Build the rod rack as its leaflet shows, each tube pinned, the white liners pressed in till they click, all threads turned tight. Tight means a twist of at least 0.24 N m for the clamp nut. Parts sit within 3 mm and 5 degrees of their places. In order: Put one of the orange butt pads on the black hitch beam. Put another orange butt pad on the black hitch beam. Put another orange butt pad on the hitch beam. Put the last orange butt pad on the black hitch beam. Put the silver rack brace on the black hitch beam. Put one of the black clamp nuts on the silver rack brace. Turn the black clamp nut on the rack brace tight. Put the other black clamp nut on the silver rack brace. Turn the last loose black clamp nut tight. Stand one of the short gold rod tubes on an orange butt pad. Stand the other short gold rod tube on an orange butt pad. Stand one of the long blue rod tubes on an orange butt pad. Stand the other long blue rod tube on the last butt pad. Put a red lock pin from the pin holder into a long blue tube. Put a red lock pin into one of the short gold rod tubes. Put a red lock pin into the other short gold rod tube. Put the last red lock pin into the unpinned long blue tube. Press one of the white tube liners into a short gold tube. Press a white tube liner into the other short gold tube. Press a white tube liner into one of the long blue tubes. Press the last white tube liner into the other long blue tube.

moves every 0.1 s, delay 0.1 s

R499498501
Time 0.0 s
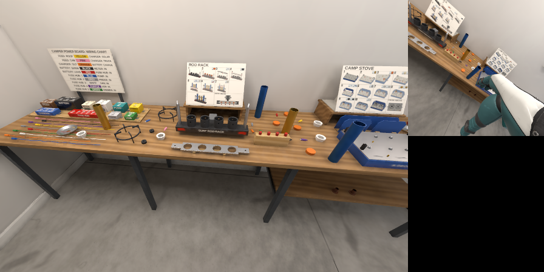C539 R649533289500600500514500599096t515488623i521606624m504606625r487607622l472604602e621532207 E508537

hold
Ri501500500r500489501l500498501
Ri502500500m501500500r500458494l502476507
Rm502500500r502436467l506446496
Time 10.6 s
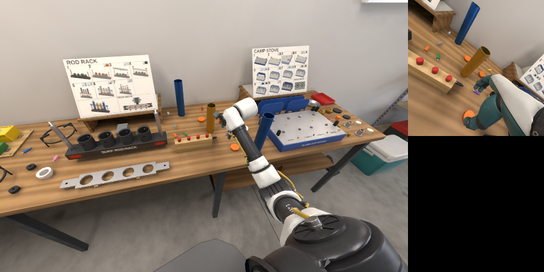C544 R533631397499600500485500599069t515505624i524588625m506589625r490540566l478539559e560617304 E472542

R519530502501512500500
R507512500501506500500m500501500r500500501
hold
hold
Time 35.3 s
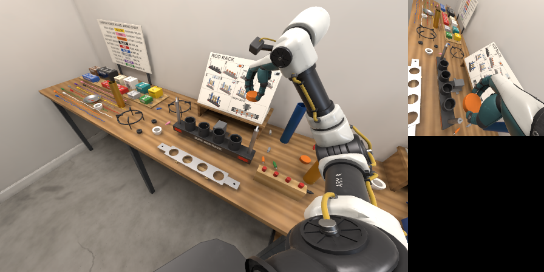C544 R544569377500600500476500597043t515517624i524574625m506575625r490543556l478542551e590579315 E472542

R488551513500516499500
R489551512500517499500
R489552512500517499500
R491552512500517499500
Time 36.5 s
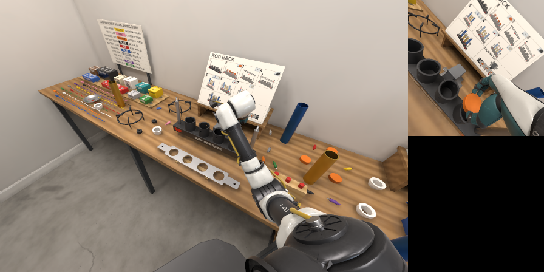C544 R537619389500600500528500596043t515517624i524574625m506575625r490543556l478542551e554618305 E472542

hold
R505506494
R510513490
R511517489
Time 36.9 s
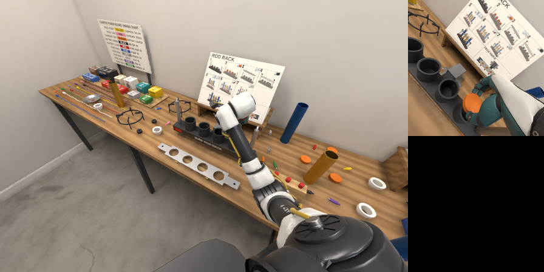C544 R538620388500600500528500596043t515517624i524574625m506575625r490543556l478542551e555618305 E472542

R507514493
R502511497
R500509498500501500500
R499505499
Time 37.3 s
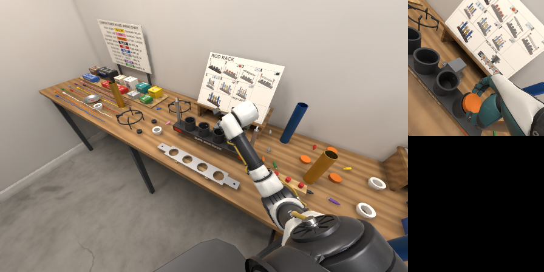C544 R540626386500600500528500596043t515517624i524574625m506575625r490543556l478542551e561620300 E472542

hold
hold
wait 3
R500498498
hold
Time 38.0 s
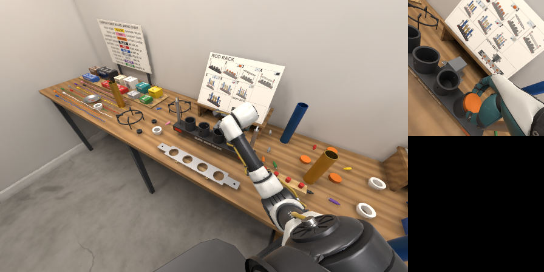C544 R540627386500600500529500596043t515517624i524574625m506575625r490543556l478542551e561621299 E472542

hold
hold
Rt501509499i500496499m500496499
Rt500503500i500499500m500499500
Rt500499500i500501500m500501500
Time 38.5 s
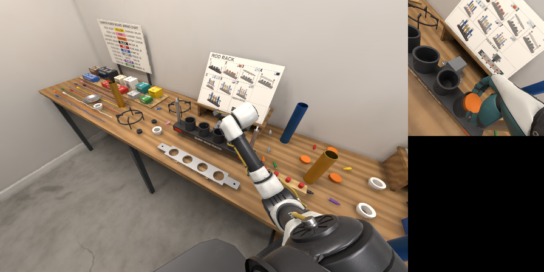C544 R540627385500600500529500596043t515516624i524574625m506575625r490543556l478542551e562621299 E472542

Rt500497500i500503500m500503500
Rt500495500i500505500m500505500
Rt500490500i500513500m500512500r500498504l501498503
Rt500492500i500511500m500510500l500499503
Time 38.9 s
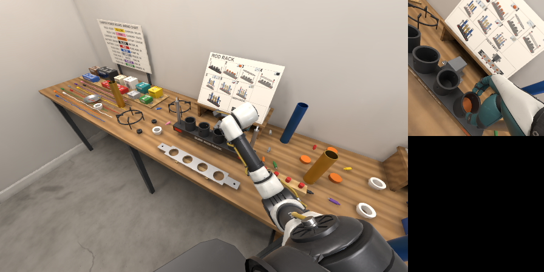C544 R540627385500600500529500596051t515513624i524578625m506579626r490543556l478542551e562621299 E472542

Rt500495500r500498507l500499504
Rl500499502
Rr500500503l501497504
Rr500500502l501498503
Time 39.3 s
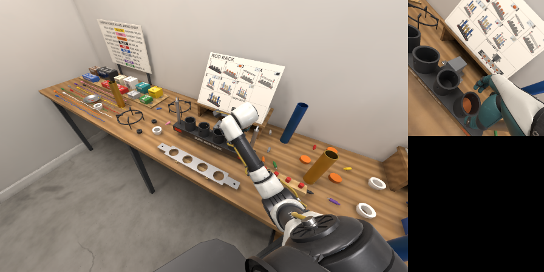C544 R540627385500600500529500596067t515506624i524587625m506587625r490541563l478540555e562621299 E472542

Rr500500502l501499503
R499496499r500500502
R499484499r500500502
R499469500l500501501
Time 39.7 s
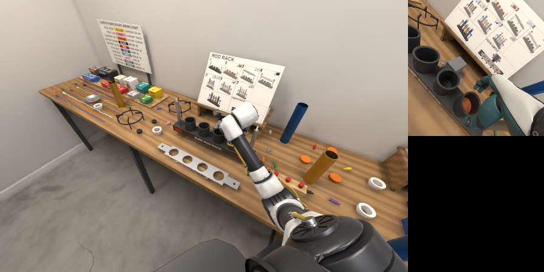C544 R540627385500600500529500596067t515506624i524587625m506587625r490541565l479538558e561621299 E472542

R500455504r500499501
R501448509
R501445516
R502444521
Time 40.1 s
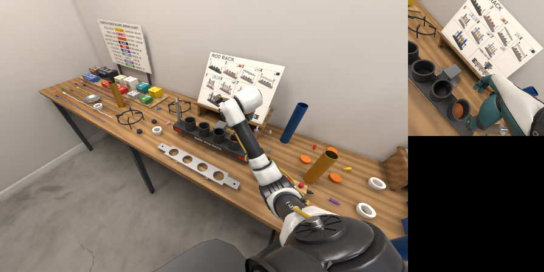C544 R541610388500600500529500596067t515506624i524587625m506587625r490540566l479539559e560615307 E472542

R502444524
R502447522
R501463514
R500483505
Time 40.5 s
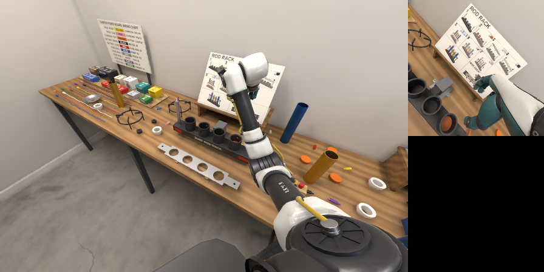C544 R542590397500600500529500596067t515506624i524587625m506587625r490540566l479539559e551603321 E472542

hold
hold
hold
hold
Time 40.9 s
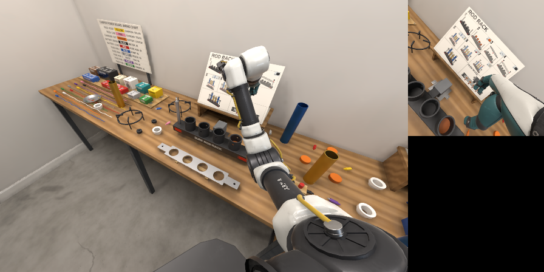C544 R542589398500600500529500596067t515506624i524587625m506588625r490540566l479539559e549600323 E472542

hold
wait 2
B498500497
B490501486
R500498498 B479503472
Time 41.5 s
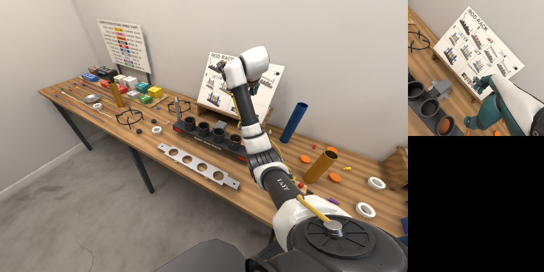C544 R542589398500600500529500596067t515506624i524587625m506588625r490540566l479539559e548600323 E472542

B467506456
B458507444
B450509433
B445510427
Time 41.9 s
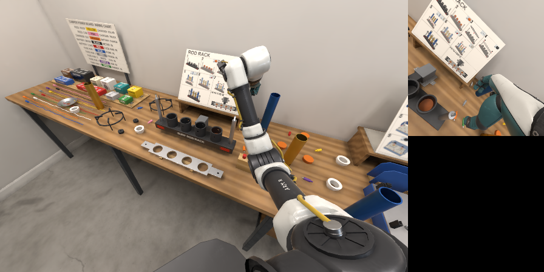C544 R543589396500600500529500596067t515506624i524587625m506588625r490540566l479539559e550600321 E472542

B443511423
B443511424
B446510427
B451509433
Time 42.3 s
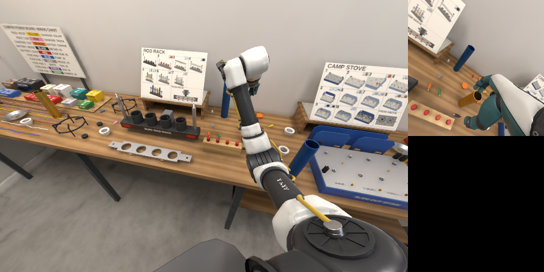C544 R541589398500600500529500596067t515506624i524587625m506588625r490540566l479539559e544600327 E472542

B459507444
B467505456
B478503471
B490502486
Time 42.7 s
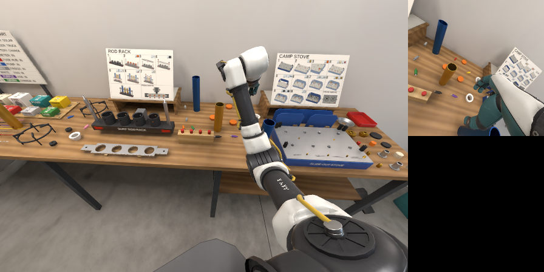C544 R541588398500600500528500596067t515506624i524587625m506588625r490540566l479539559e547600325 E472542

hold
hold
hold
hold
